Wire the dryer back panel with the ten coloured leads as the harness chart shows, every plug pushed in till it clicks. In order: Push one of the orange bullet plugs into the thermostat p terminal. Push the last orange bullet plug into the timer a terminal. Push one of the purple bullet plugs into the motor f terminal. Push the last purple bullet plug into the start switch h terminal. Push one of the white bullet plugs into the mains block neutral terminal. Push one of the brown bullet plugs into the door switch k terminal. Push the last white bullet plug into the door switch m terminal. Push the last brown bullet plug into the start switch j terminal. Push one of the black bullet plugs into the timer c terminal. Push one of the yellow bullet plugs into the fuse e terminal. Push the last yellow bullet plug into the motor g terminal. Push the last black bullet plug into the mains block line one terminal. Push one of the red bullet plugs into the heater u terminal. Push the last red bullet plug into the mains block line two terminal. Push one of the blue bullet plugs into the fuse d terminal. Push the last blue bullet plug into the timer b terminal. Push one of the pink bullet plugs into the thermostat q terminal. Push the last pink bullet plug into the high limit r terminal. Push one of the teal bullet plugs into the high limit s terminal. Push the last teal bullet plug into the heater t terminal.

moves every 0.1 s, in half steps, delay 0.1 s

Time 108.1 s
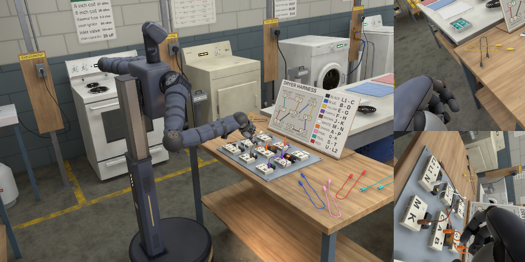C522 R556677634554583510488495599013t517527606i517567608m507543574r490540566l479539559e466645571 L443648816511594468406500466013t517473606i518433608m506456574r490460566l479461560e345597786

R503510596499536486500e516554536
R503510594499536486500e514594567
R505510593501536487500e511616598
R510510596501540492500e520622631
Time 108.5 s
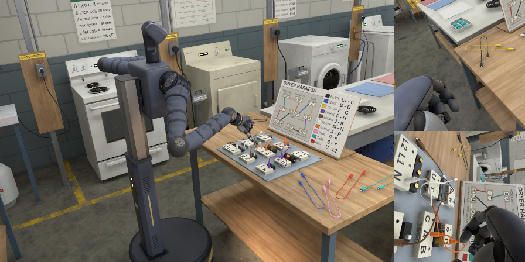C522 R557679654563578493516496599013t517527606i517567608m507543574r490540566l479539559e469663584 L443649816511594468406500466013t517473606i518433608m506456574r490460566l479461560e345597786

R513508604499546498500e534616663
R518502600502548506500e544594678
R523498587508548514500
R524498574512546521500e557532637
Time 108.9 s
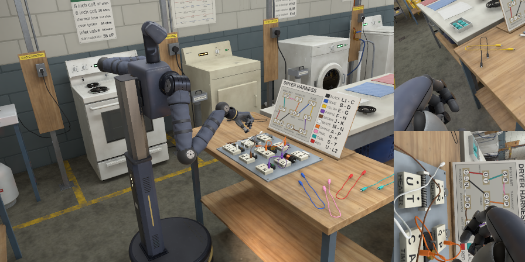C522 R559681675555579474548495587013t517527606i517567608m507543574r490540566l479539559e478684621 L443649816511594468406500466013t517473606i518433608m506456574r490460566l479461560e345597786

R524498564515544524500e570508600
R524498557518542522500e572496576
R524498557520542520500e566488564
R524498557521542519500e561484557
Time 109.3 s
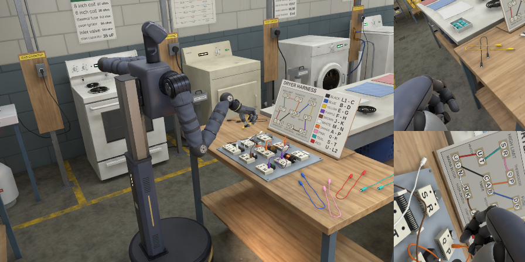C522 R564681689531590469575497566013t517527606i517567608m507543574r490540566l479539559e493684640 L443649816511594468406500466013t517473606i518433608m506456574r490460566l479461560e345597786

R522496558523544515500e555480552
R522498558525544514500e547480548
R523500555525544511500e540478542
R521504554527544510500e536480536
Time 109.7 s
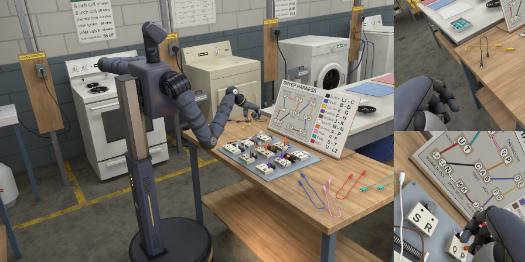C522 R568681702511597479593498537013t517527606i517567608m507543574r490540566l479539559e504679651 L443649816511594468406500466013t517473606i518433608m506456574r490460566l479461560e345597786

R521506554527542507500e531482532
R520508555528542505500e525482528
R520508555528544502500e522482526
R519512553530544501500e518484524
